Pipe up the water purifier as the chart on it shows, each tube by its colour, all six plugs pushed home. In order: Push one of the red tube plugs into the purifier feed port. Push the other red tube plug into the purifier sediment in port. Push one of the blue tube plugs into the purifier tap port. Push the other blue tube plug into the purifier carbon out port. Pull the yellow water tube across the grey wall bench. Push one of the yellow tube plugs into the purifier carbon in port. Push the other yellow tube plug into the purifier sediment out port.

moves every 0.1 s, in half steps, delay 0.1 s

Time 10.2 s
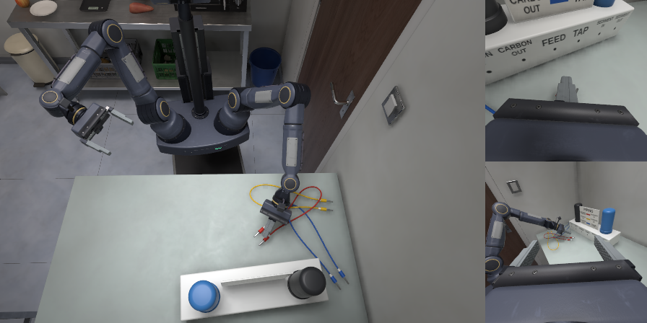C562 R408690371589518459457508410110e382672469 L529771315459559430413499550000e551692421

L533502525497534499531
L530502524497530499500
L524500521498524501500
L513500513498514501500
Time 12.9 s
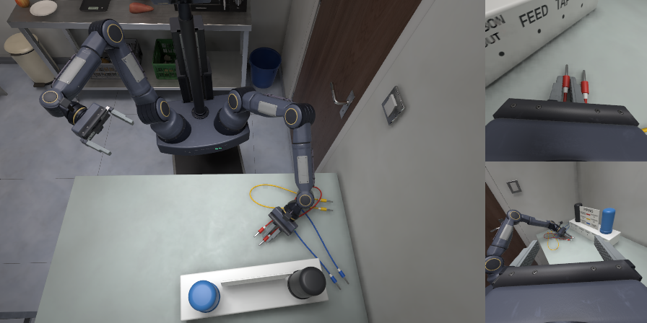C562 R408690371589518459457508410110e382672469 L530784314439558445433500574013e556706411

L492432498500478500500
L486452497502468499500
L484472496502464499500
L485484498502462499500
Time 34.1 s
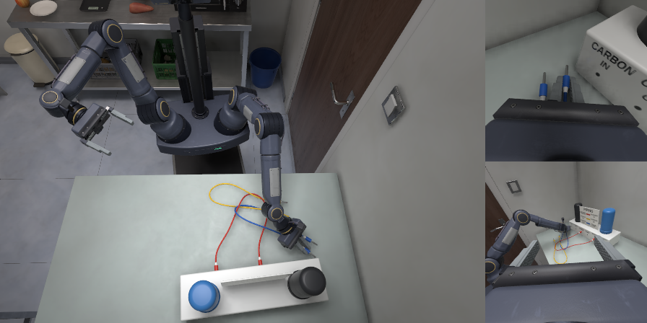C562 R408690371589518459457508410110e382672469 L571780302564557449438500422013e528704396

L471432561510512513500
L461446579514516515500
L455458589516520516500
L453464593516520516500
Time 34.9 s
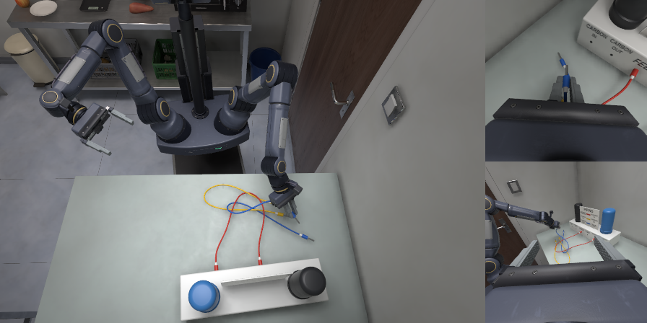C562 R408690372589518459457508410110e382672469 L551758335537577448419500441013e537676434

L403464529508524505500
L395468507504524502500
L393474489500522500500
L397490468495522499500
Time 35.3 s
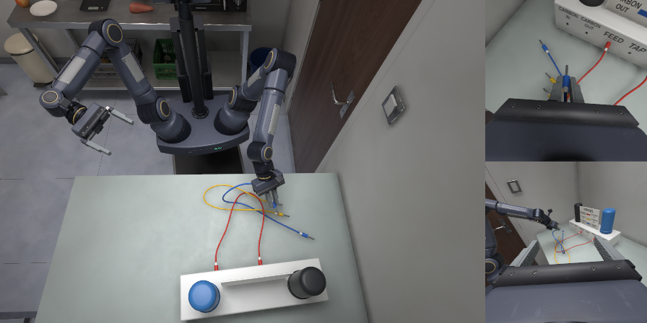C562 R408690372589518459457508410110e382672469 L533752339528579446411500454013e536673439

L402506453491524496500
L418526440485524495500
L434540432483522494500
L443552427480520493500
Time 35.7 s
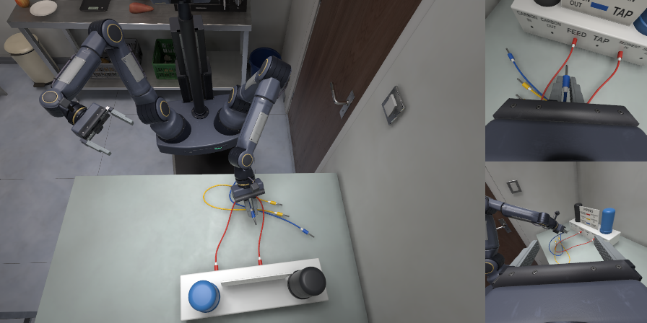C562 R408690372589518459457508410110e382672469 L514755328521574436405500469013e531675431

L450556427478520494500
L457560428477520497500
L465560430480518498500
L479552445485512498500
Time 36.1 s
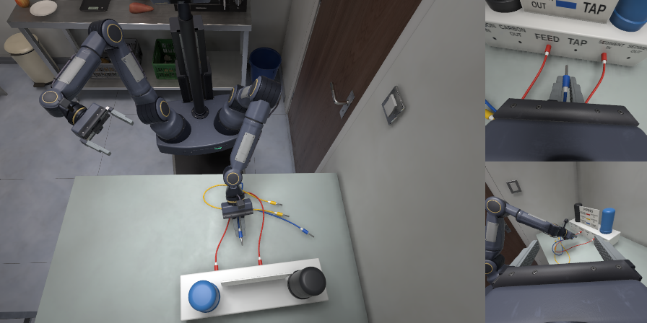C562 R408690371589518459457508410110e382672469 L502769310512562422401500485013e521685411

L495542461488508500500
L502522480
L504506495
hold
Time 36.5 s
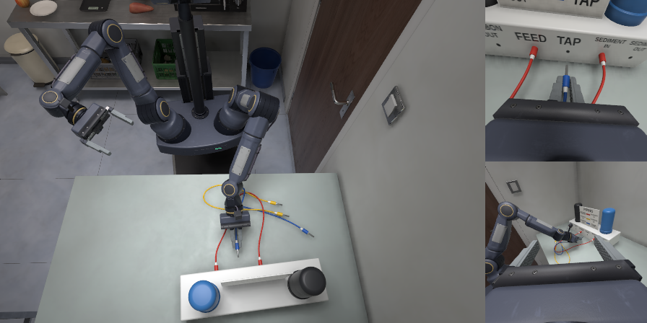C562 R408690371589518459457508410110e382672469 L501775304509558419401499488013e522690406

hold
L504498484499500498500
L506498466
L507498461502500499500
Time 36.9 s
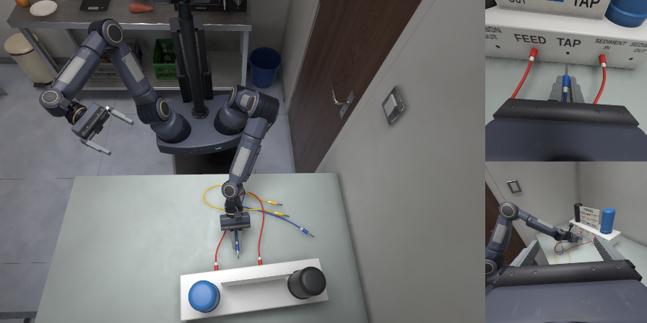C562 R408690372589518459457508410110e382672469 L502775301510558419401500488013e521692404

L507498468
L504496475
L503498482
L502498485e489508493
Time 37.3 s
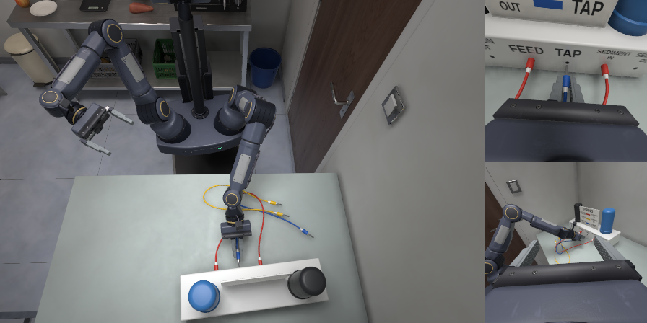C562 R408690371589518459457508410110e382672469 L502775295510559420401501488013e519694401

L503498486
L502498492
hold
hold
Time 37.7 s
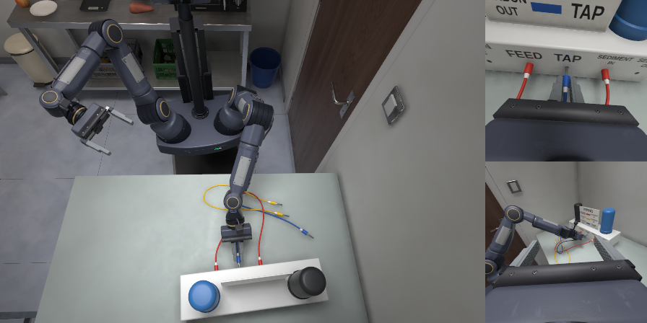C562 R408690371589518459457508410110e382672469 L503775292510558419401501489013e517695400

L501498502
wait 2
L502498496
L504498491
L503498486
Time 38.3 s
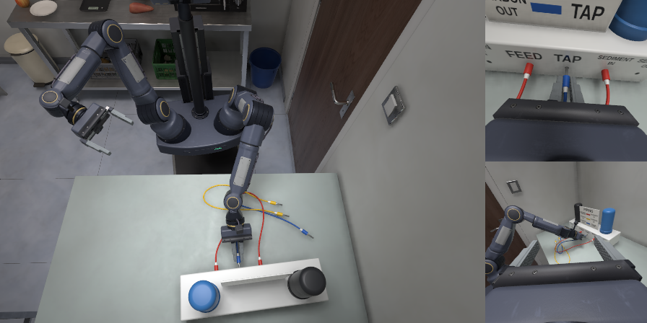C562 R408690372589518459457508410110e382672469 L503775292510559419401500488013e517696400

L503498486
L505498481
L505498476
L506498471
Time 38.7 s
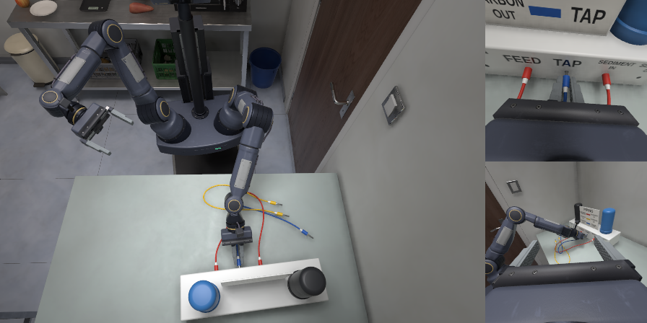C562 R408690372589518459457508410110e382672469 L503775289510559420401501488013e517697399

L507498468
L506498478
hold
hold
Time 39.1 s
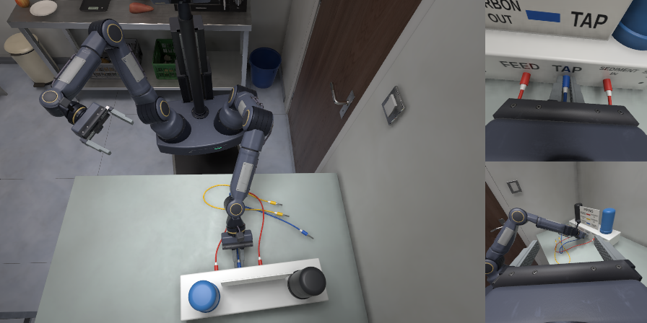C562 R408690372589518459457508410110e382672469 L503775286510559420401501488013e518700397

hold
L502496496
L501498506
L501498509
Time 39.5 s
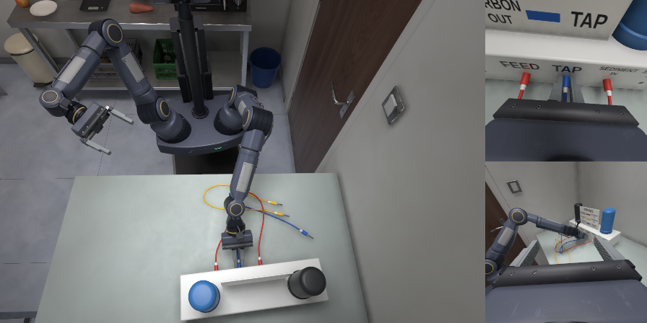C562 R408690372589518459457508410110e382672469 L503775286510559420401501488013e517699397

hold
hold
L500496507500500500518
hold
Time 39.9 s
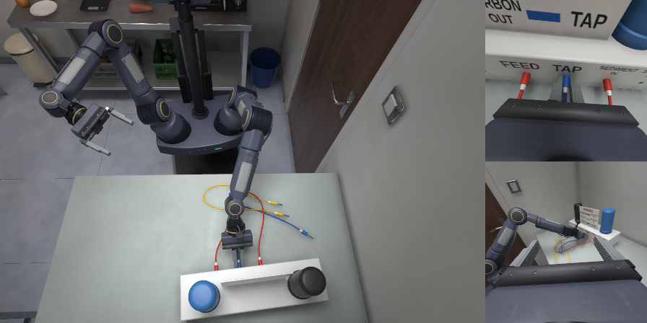C562 R408690371589518459457508410110e382672469 L503775287510558419401501489013e517699397

hold
hold
hold
L501500502
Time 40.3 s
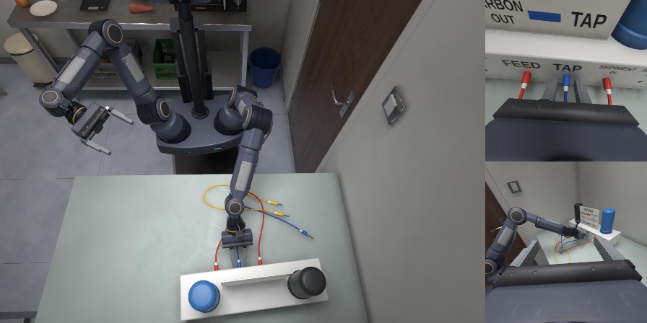C562 R408690372589518459457508410110e382672469 L503775287510558419401501488031e517698398

L501496506
L498476524
L499452545500498500500
L519442559500492500500
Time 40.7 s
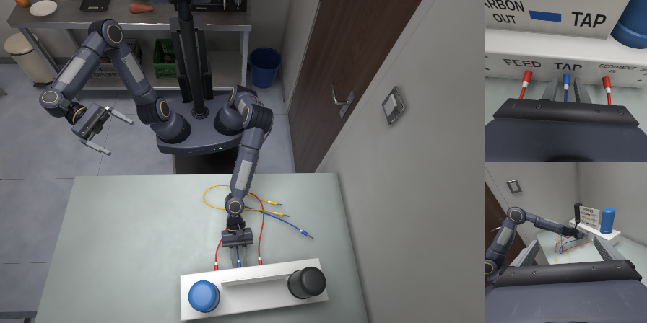C562 R408690371589518459457508410110e382672469 L503772290510558419401501488031e518693402

L543448565501484502500
L570468559501474502500e510460545
L587484548501466502500
L595490543501462502500
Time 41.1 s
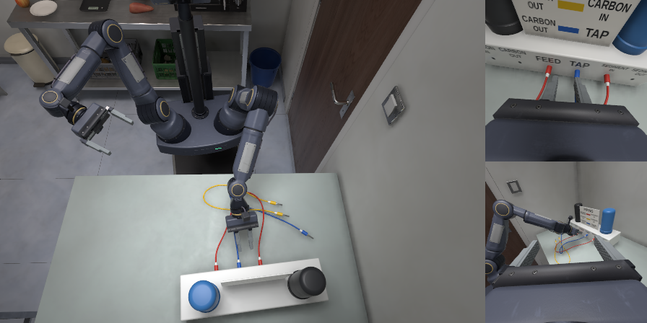C562 R408690372589518459457508410110e382672469 L514763302521559422403500475031e521684412

L597492542501462502500
L594492544498462501500
L591490544497462499500
L587490541497464499500
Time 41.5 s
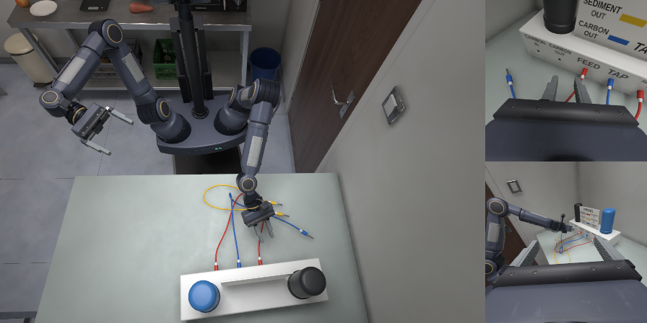C562 R408690371589518459457508410110e382672469 L534761311540559430414498449031e523682416

L587490541496464500500
L586492542496464500500
L585498541495464499500
L576518538498466497500
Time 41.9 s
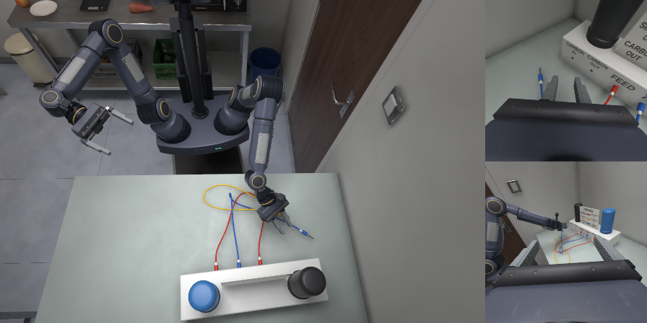C562 R408690372589518459457508410110e382672469 L552760319558557441430496428031e526681417

L564540534502470496500
L542552524506478499500
L522550513507488500500
L506532506
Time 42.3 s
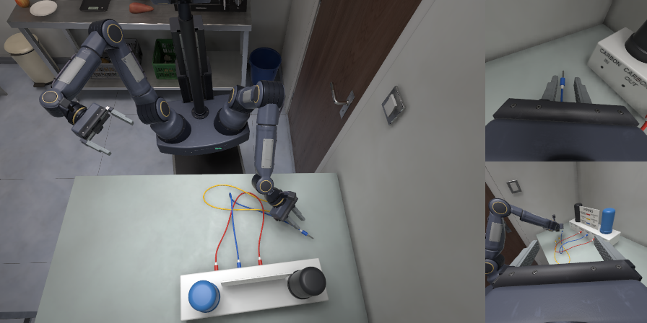C562 R408690371589518459457508410110e382672469 L564768325568557454445499417031e526686412

hold
hold
hold
L512520493
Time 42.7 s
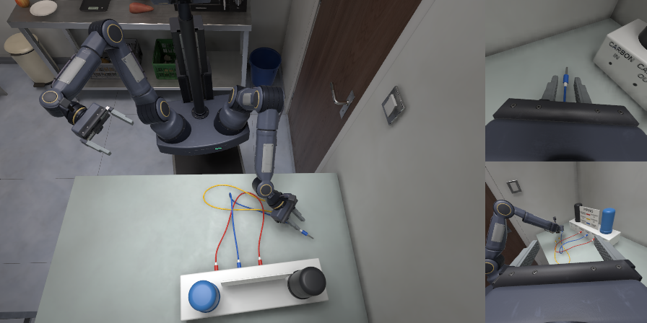C562 R408690372589518459457508410110e382672469 L564771325569557455446500416031e526686411

L525542483500502500500
L532552479
L528544481
L521536488
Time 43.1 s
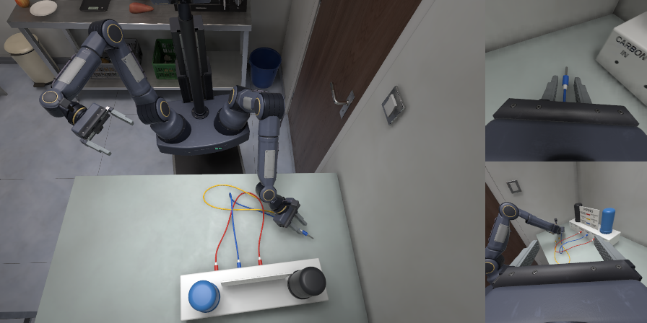C562 R408690371589518459457508410110e382672469 L569780321568557455445500416031e528693404

L511526496
L503512498
L500504500
hold
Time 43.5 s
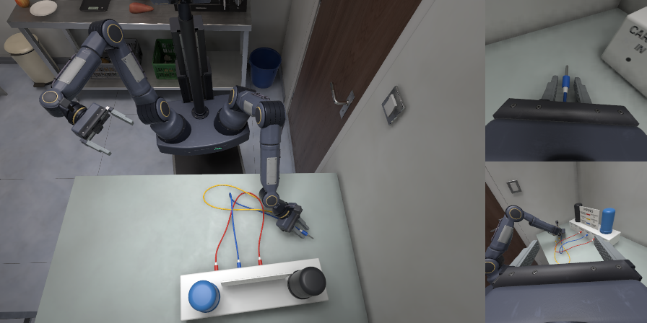C562 R408690371589518459457508410110e382672469 L571784320568557455445500417031e528696402

L499498503500502500469
hold
hold
hold
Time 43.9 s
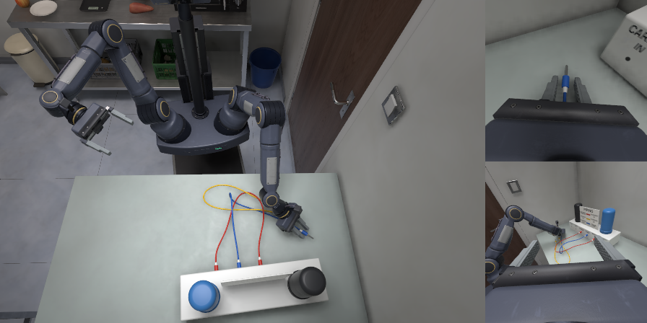C562 R408690372589518459457508410110e382672469 L571784320568557454444500417030e528696402

hold
hold
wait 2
L498468501500502500500
L492440498500508500500
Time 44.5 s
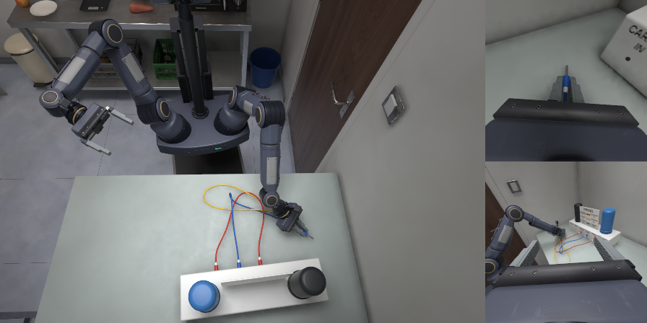C562 R408690371589518459457508410110e382672469 L571784320568558454444500417013e528694404

L478434494500518500500
L465450493500528500500
L460468491500534500500e498470532
L460482491498536501500
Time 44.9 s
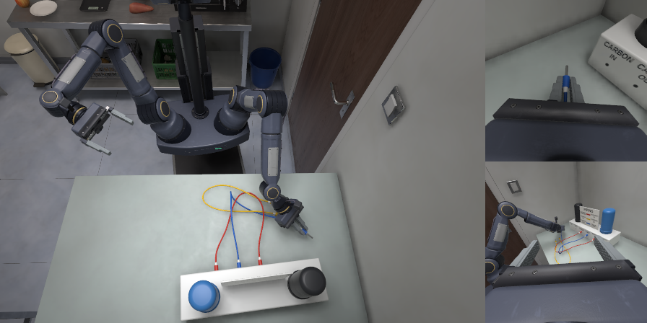C562 R408690372589518459457508410110e382672469 L567773319562557447434501425013e529688410

L458490492498536501500
L458494492500536500500
L455494492500536500500
L455494492500536500500
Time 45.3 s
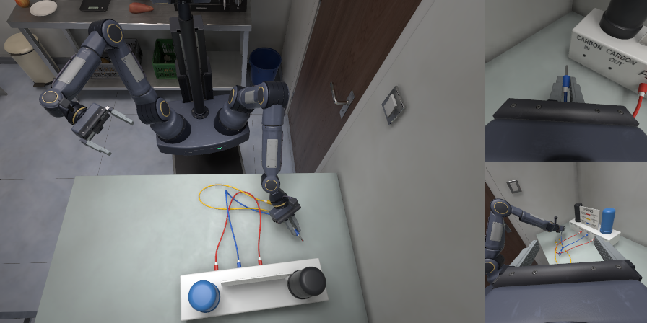C562 R408690372589518459457508410110e382672469 L558770317546557432417500444013e530684415

L457494495500534500500
L457494495501536502500
L459500490501536502500
L462510483500534500500
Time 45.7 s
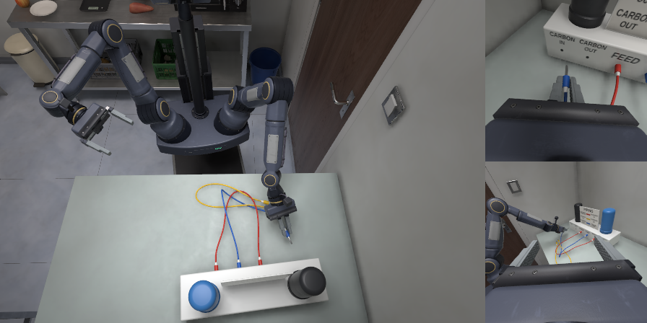C562 R408690371589518459457508410110e382672469 L548769315527558423405500467013e534683419

L473522474498528501500
L486530473498518501500
L494522482498510501500
hold
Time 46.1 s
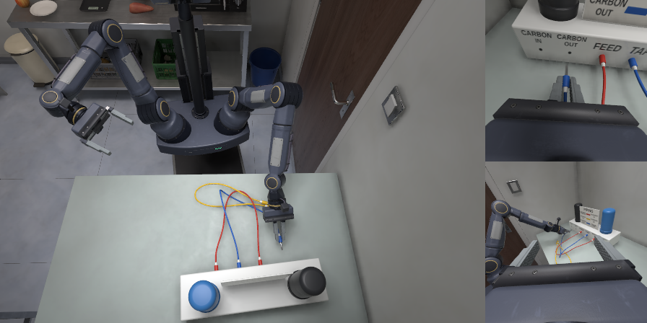C562 R408690371589518459457508410110e382672469 L543774310511558419401500487013e543689417

L501498502500500500500
hold
hold
L500496484
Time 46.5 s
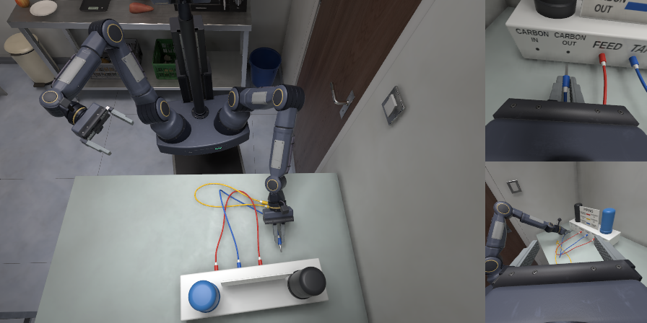C562 R408690372589518459457508410110e382672469 L542775309510558419401500488013e544690416

L501496467
L504498463
L504498467
L504498475
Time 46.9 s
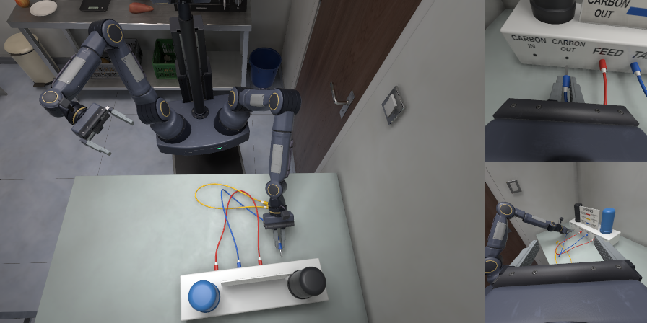C562 R408690371589518459457508410110e382672469 L543775304510558419401500488013e540692412

L503498482
L502498485
L502496485
L501498490
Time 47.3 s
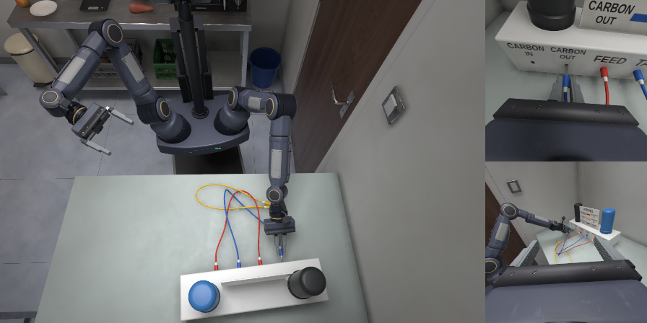C562 R408690372589518459457508410110e382672469 L543775299510558419401500488013e537693409

hold
hold
hold
L501496497
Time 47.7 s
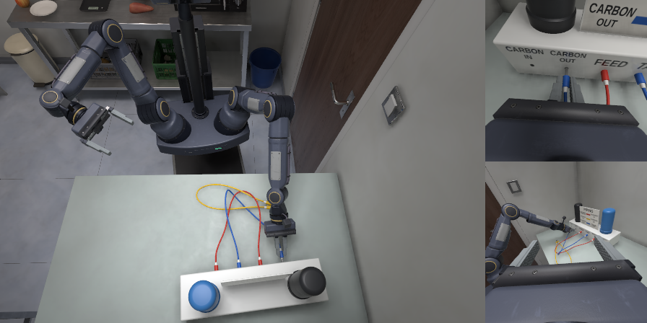C562 R408690371589518459457508410110e382672469 L543775297510558419401500488013e535694407

L501496490500502500500
L502496487
L502498485
L503498477
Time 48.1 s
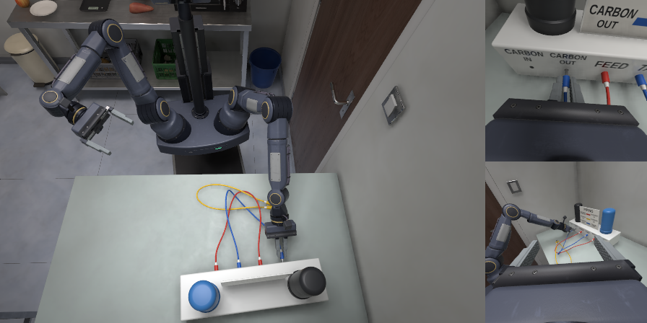C562 R408690372589518459457508410110e382672469 L544775296509558419401500489013e533694406

L504498472
L504496472
L504496467
L504496475
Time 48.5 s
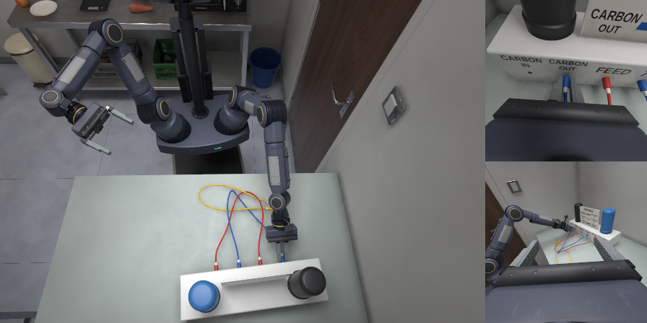C562 R408690372589518459457508410110e382672469 L544775291509559420401500489013e528696402

hold
hold
L502494487
L499496498
L498496508
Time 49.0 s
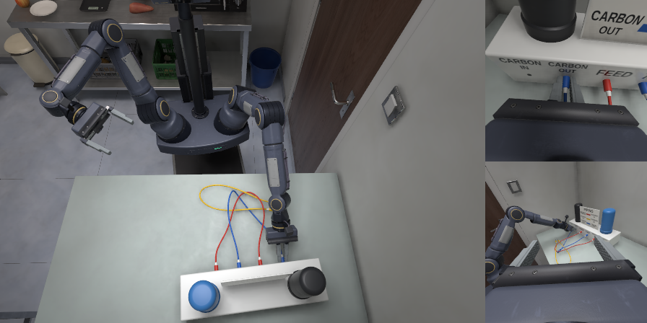C562 R408690372589518459457508410110e382672469 L544775291509559420401500489013e528696402

L496496509
L496494509
hold
hold
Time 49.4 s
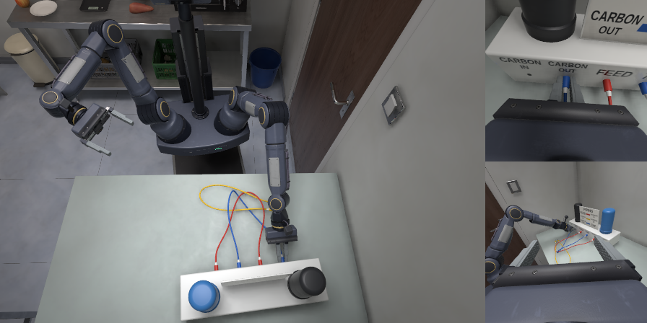C562 R408690371589518459457508410110e382672469 L544775291510558419401500488013e531696403

L498494508500500500518
hold
hold
L499496505
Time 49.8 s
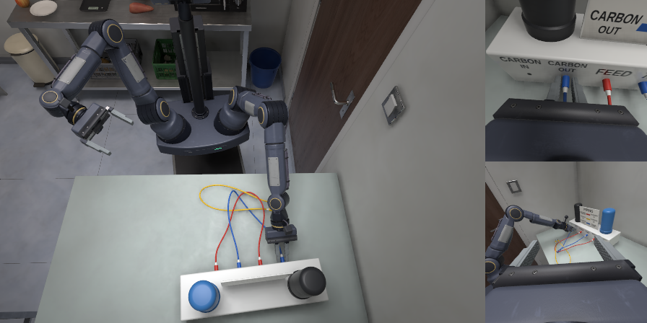C562 R408690372589518459457508410110e382672470 L544775292510558419401501488027e530696403

L499498505
L497478523
L493454544
L479440563499502503500
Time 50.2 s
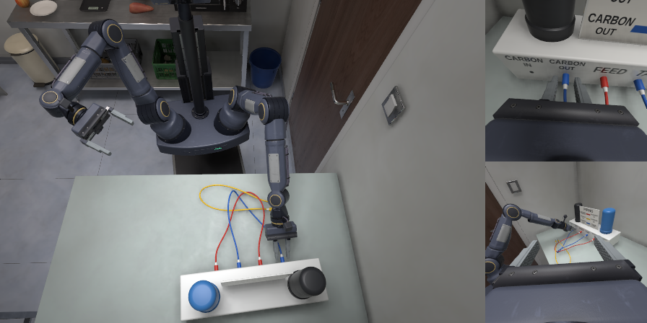C562 R408690371589518459457508410110e382672469 L543770297510558419401500488031e530691408

L461444572499504505500
L443454573499506505500
L430470570499508505500
L421474570498510504500
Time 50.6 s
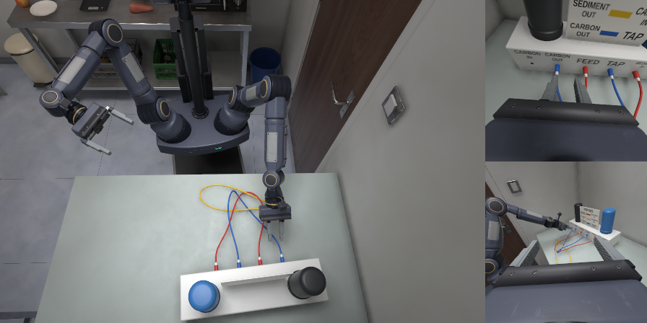C562 R408690372589518459457508410110e382672469 L532760312504557418400497492031e533680423

L422476569497510502500e508472556
L420476569495512503500e505476555
L418476570494514501500e506480553
L421482570496514500500e505484548
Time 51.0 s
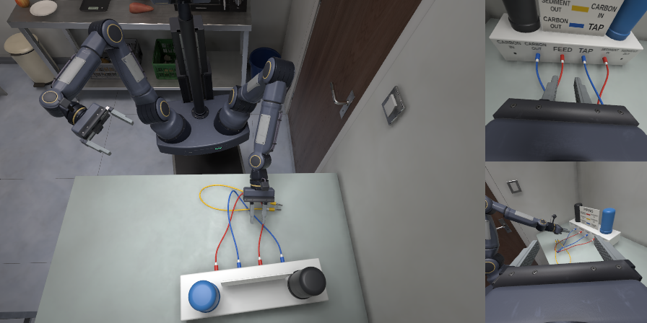C562 R408690372589518459457508410110e382672469 L516755326497554416400495501031e534675435

L421486570496516500500
L421492570495516499500
L419496571496518498500
L415502572496520498500
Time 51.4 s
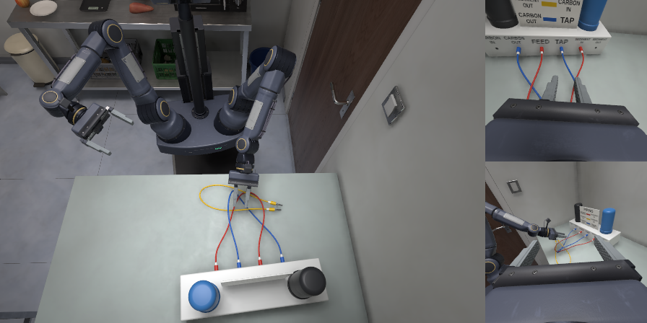C562 R408690372589518459457508410110e382672469 L499754341487551415401497513031e535672443

L421506570496520498500
L420512573498522497500
L420516573498524497500
L421520570498524497500
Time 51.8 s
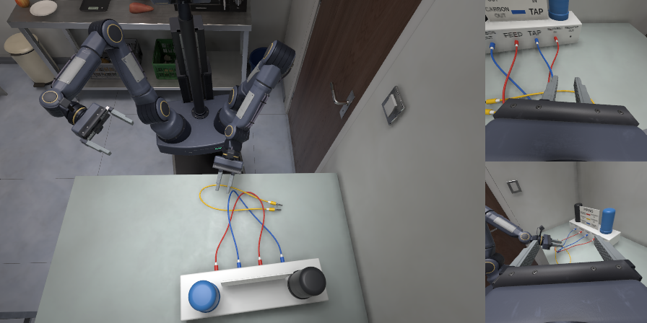C562 R408690372589518459457508410110e382672469 L482756357475550417404499528031e535671445

L422524569501524497500
L428536563505524497500
L439552557507520496500
L461558540511514496500
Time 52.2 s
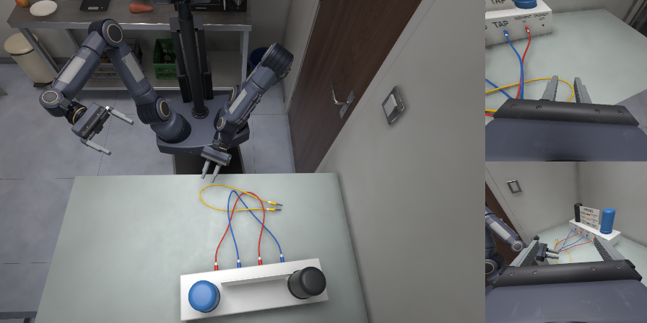C562 R408690372589518459457508410110e382672469 L467764370463552423410501544031e532673438

L485552518512506497500
L497532507
L501512502
hold
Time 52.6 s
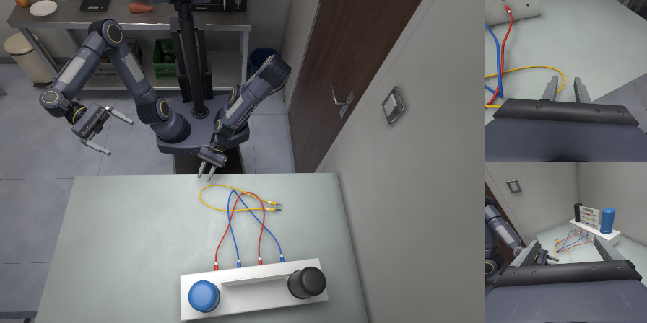C562 R408690371589518459457508410110e382672469 L465771372462557427411500546031e531675432

hold
L496520486500502500500e491512468
L490540471e486530434
L486550464
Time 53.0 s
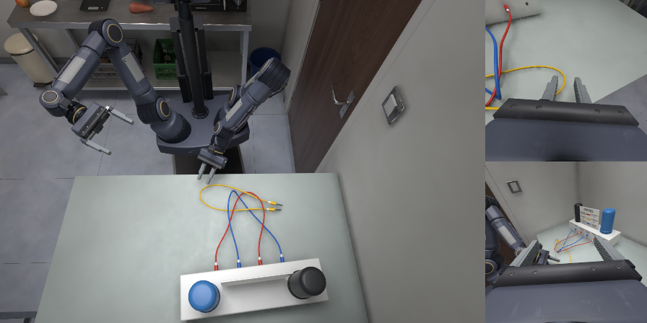C562 R408690372589518459457508410110e382672469 L464774370462557427412500547031e530676429

L488544468
L490536480
L495526491
L499514498
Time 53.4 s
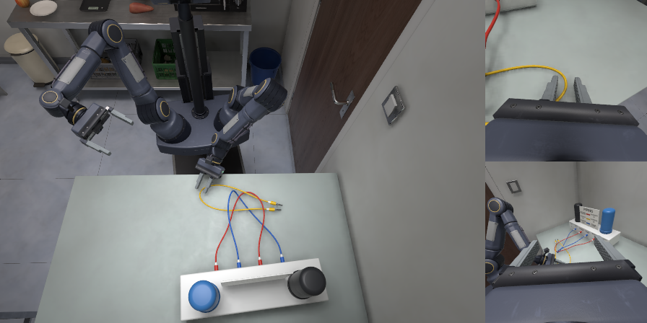C562 R408690371589518459457508410110e382672469 L461784364461557428412500547031e527685413

hold
hold
L499498503500500500469
hold
hold
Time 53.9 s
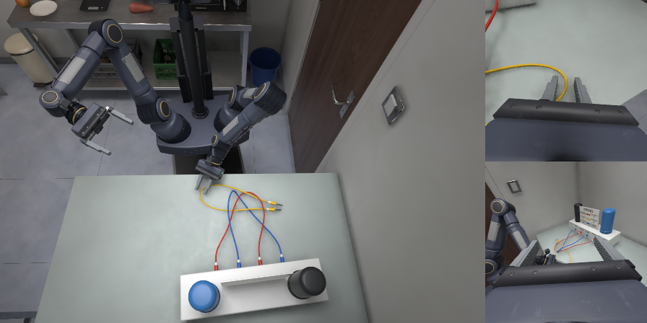C562 R408690371589518459457508410110e382672469 L461784364462557427412500547031e527686412

L501500502
hold
hold
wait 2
L485472486500504500500
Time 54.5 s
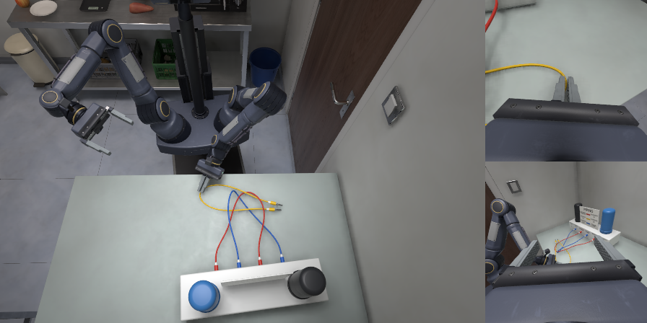C562 R408690372589518459457508410110e382672469 L461784364462557427412500547005e527686412

L467446468500506500500
L452428454500512500500
L441428444500518500500
L434434437500524500500
